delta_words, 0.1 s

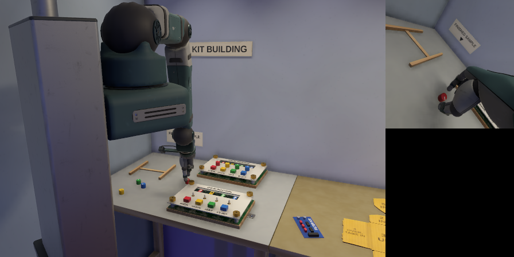R -29 515 1180, 0 100 0, 20 0 98, 20, tips 15 23 124, 15 72 125, 6 43 74. Base. Camera 550, 0 26 97, 100 1 0

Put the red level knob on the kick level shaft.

R right 1 down 12 away 4 tipaway 0 close 5t500504500i500496500m500500500
